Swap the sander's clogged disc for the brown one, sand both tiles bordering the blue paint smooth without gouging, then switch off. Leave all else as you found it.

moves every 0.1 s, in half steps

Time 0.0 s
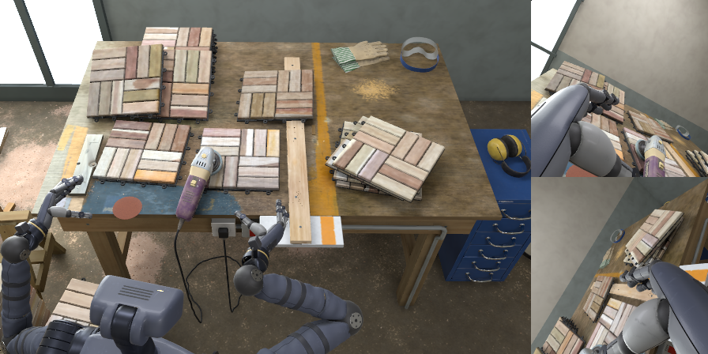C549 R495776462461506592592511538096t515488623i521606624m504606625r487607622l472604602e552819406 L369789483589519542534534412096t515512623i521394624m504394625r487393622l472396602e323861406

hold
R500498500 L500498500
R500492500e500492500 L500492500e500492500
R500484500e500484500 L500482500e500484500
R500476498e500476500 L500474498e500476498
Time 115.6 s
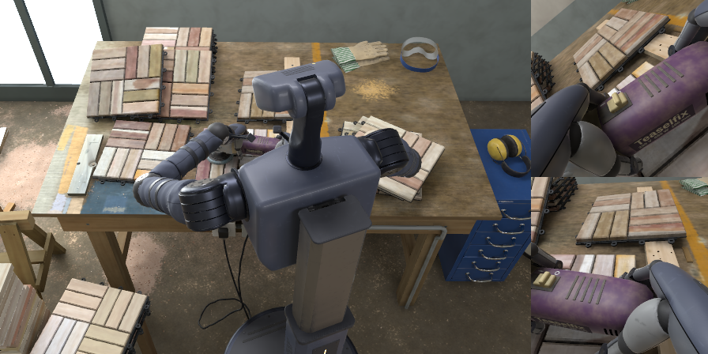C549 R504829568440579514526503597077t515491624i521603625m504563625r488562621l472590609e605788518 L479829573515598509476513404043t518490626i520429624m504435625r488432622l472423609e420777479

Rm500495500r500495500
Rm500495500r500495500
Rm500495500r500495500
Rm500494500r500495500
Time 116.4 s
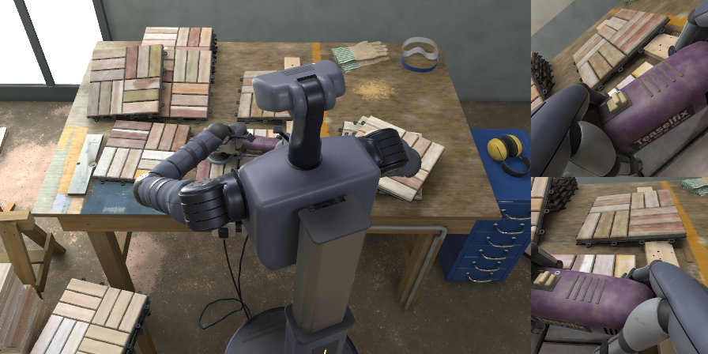C549 R504829568440579514526503597062t515501626i521597627m504558626r487569622l472590609e605788518 L479829573515598509476513404043t518490626i520428624m504435625r488432622l472423609e420777479

Rt501535501i499483503m501489494
Rt501525499i499489501m501484492l500499500
Rt500519499l500498501
hold
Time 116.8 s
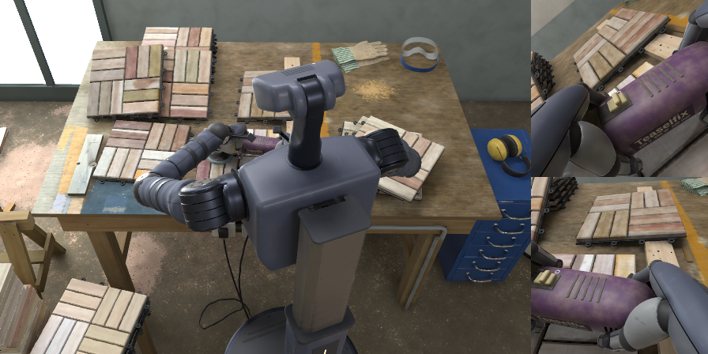C549 R504829568440579513526503597045t516512627i520586629m505557625r488576622l472588609e605788518 L479829573515598509476513404043t518490626i520428624m504435625r488432622l472423609e420777479

Ri500497500
Rl500501500
hold
hold
R502496500
hold
hold
Rt499519499i500498500m500487494r500499500
hold
hold
hold
Rt500519499m501488495
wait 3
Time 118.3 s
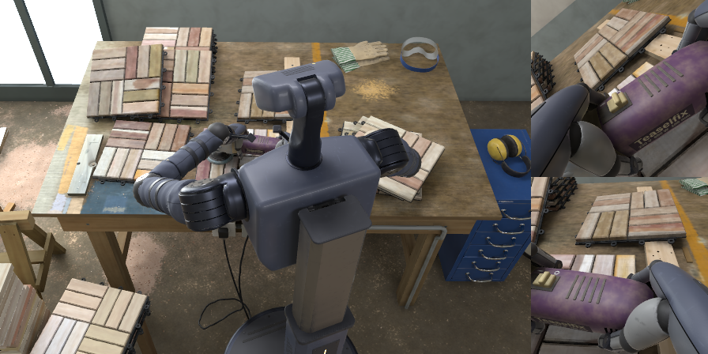C549 R504829568440579513526503597045t515511627i521586629m505557625r488575622l473588610e605788518 L479829573515598509476513404043t518490626i520428624m504435625r488432622l472423609e420777479

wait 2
Rt500510500i500499500m500494498
Rt500501500i500501500m500499500l500501500
Rt500499500i500502500m500501500r500502500
Rt500498501m500503500r500503500l500503499
Rt500498501m500503499r500505500l500504499
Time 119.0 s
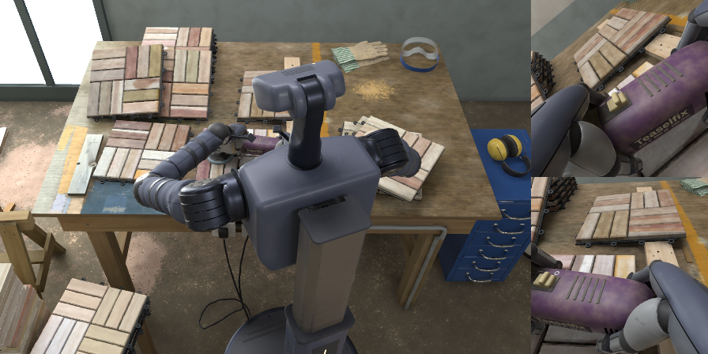C549 R504828568440579514526503597054t515505627i521588629m504560626r488577622l472590609e605788518 L479829573515598509476513404043t518490626i520428624m504435625r488432622l472423609e420777479

Rt500491499i500505499m500512500r500512500l500508497
Rt501488497i500512497m500525499r500517500l500509496
Rt501486497i500516496m500530499r500521500
Rt501486496i500518495m500528499l500505497
